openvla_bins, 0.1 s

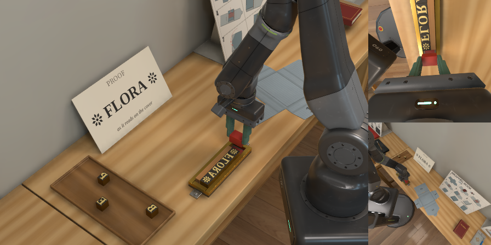R 139 34 1347, 1 73 68, -79 -41 46, 36. Camera 1830, -1 -73 -68

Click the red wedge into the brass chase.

129 131 131 128 128 128 51
